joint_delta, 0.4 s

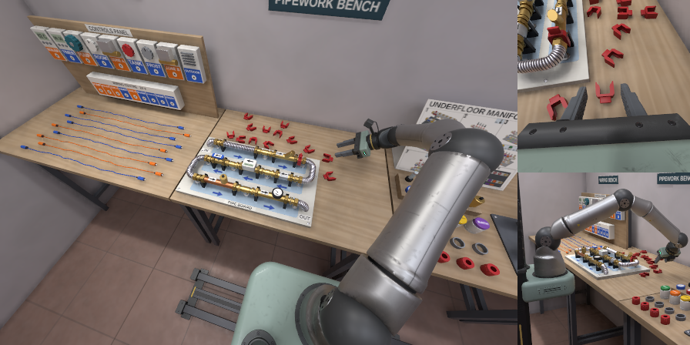R joints 26 58 16 74 39 66 57, 663 -9 78, 7 76 -64, 100 -9 0, 52. Torso joints 526. Base. Camera 3 170 708, 57 16 -81, 27 -96 0

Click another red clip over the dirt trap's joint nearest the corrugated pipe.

R495540515504498454485500
